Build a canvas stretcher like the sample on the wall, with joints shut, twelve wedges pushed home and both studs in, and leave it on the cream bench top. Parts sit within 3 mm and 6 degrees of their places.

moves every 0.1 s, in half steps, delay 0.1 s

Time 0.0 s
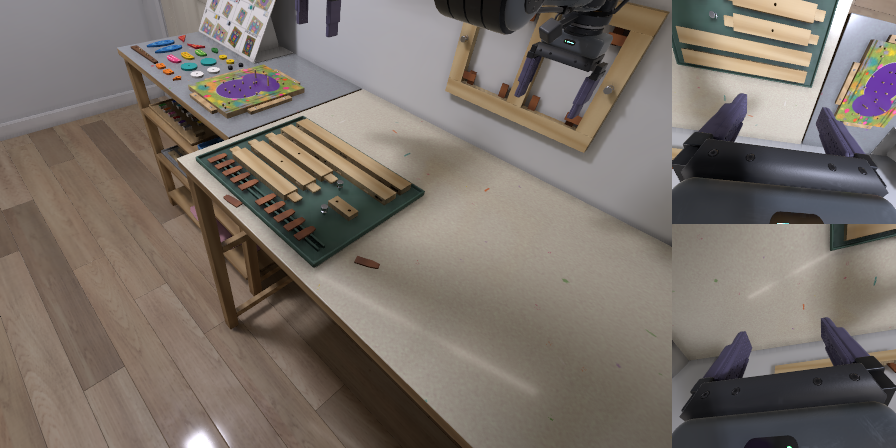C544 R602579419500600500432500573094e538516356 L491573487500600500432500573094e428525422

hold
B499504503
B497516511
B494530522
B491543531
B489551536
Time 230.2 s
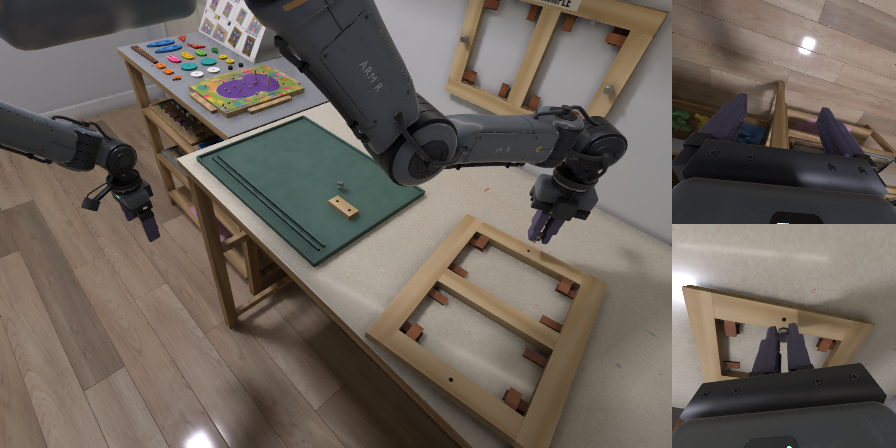C544 R608632384499600499596500471014e526562355 L386676421500600500425500566094e357557365

R500510502
R500520504
R500522504
R500518502
R500512500
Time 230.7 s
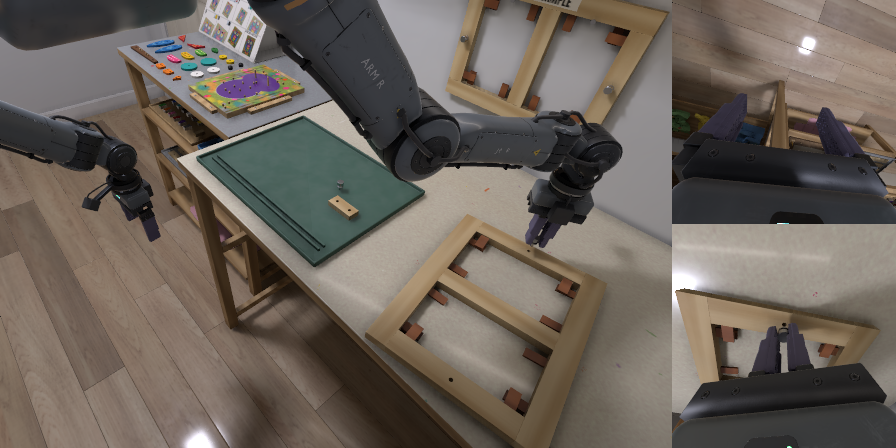C544 R609635385499600499596501471014e527561357 L387676421500600500425500566094e357557365

hold
hold
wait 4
R502502498
R502504498
R500510498
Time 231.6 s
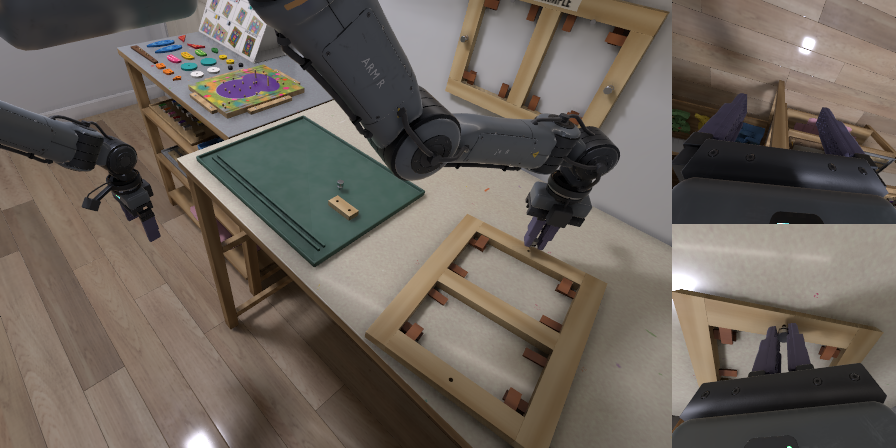C544 R609637385499600499596500471014e527561357 L387676421500600500425500566094e357557365

R500516500
R500518500
R500514500
R500510500
R500506500
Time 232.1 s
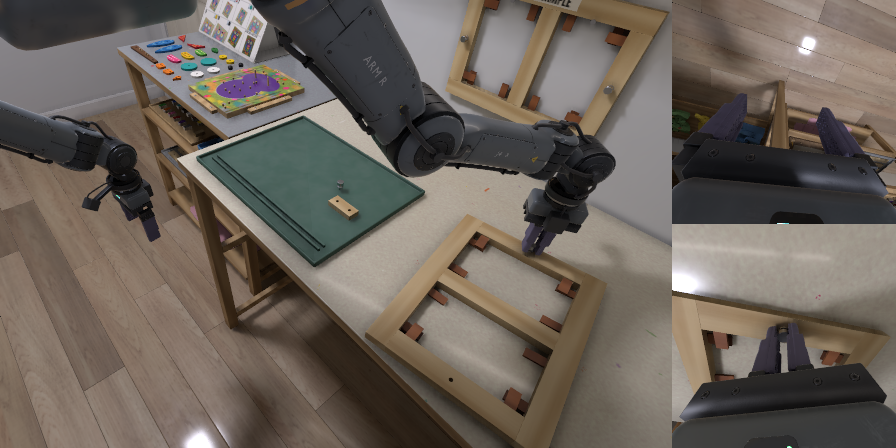C544 R609641384499600499596500471014e528560358 L387676421500600500425500566094e357557365

hold
R500502500
hold
hold
R500502500500500500512
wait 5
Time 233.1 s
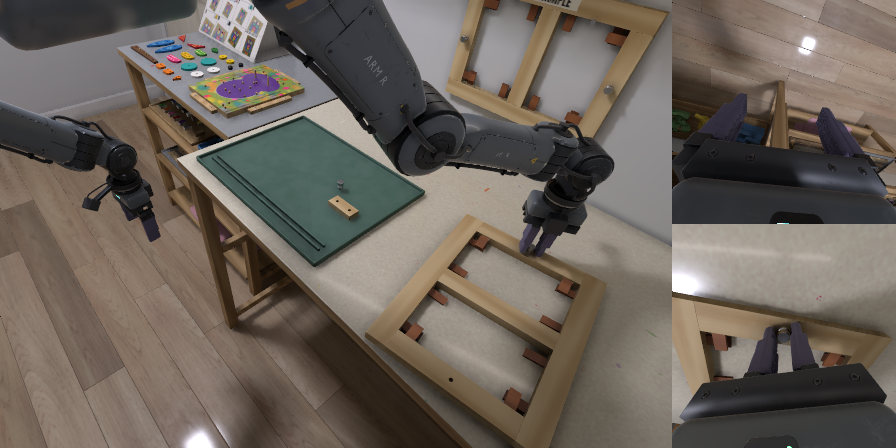C544 R609642384499600499596500471027e528560358 L387677421500600500425500566094e357557365

hold
hold
R500490500
R498478500
R489462505
R475452511
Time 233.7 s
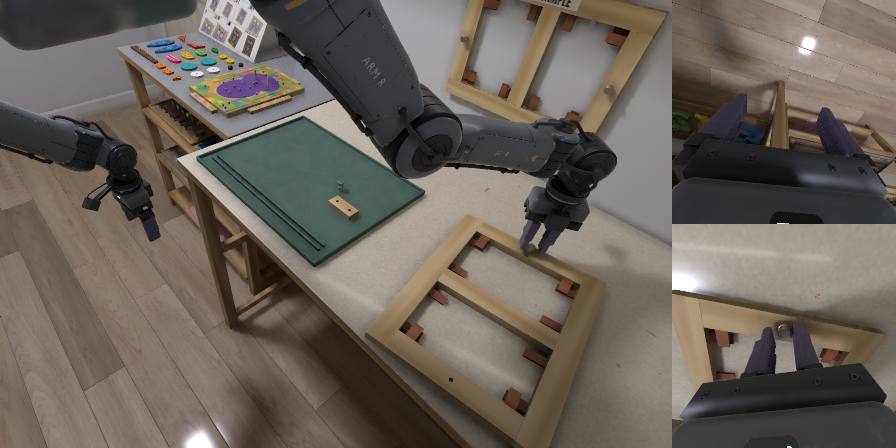C544 R608638384499600499596500471026e527561357 L387676421500600500425500566094e357557365

R449464524
R424482536
R406496542
R401500545
R401502547500500500500
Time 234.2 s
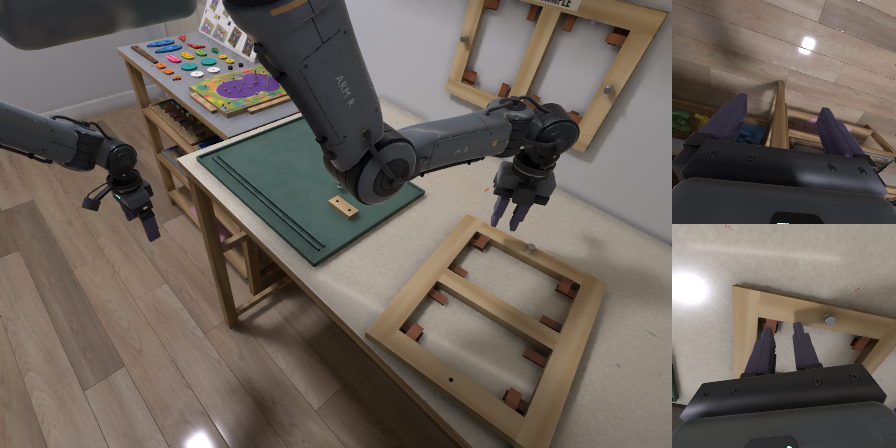C544 R590631393500600499596500471026e514569354 L387676421500600500425500566094e357557365

R403502546
R401502547
R403500544
R403500544
R403502546
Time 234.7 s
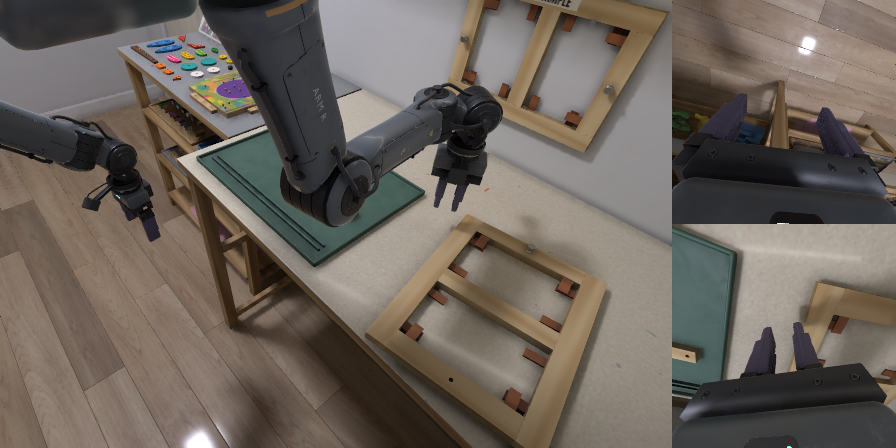C544 R563631406500600499596500471026e500575348 L387676421500600500425500566094e357557365

R403502546
R403500544e474506487
R403500544
R403500544
R403500546
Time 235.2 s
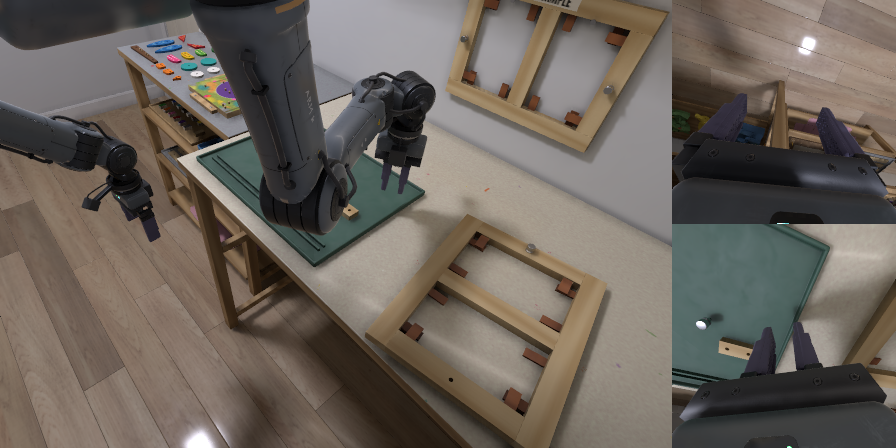C544 R535632419500600499596500471026e494577345 L387677421500600500425500566094e357557365

R405500546
R410500541
R422500536
R449500524
R473498513
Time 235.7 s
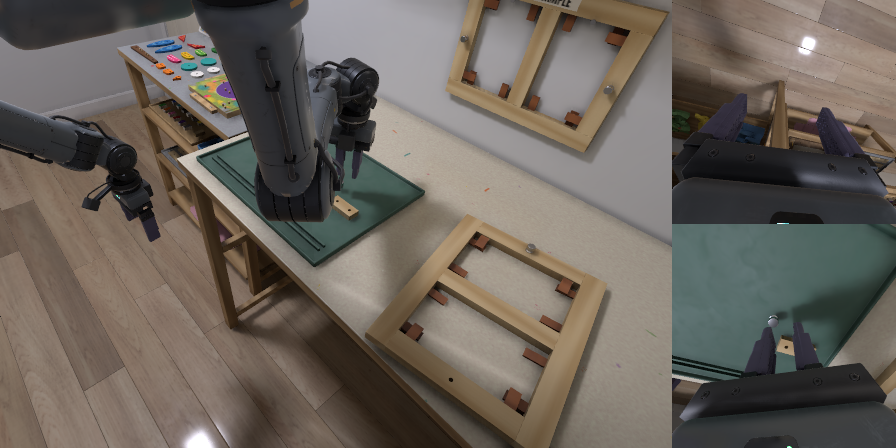C544 R511632430500600499596500471026e491577348 L387676421500600500425500566094e357557365

R493498505502500500500
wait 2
R500500500
hold
R500504500
R500510502
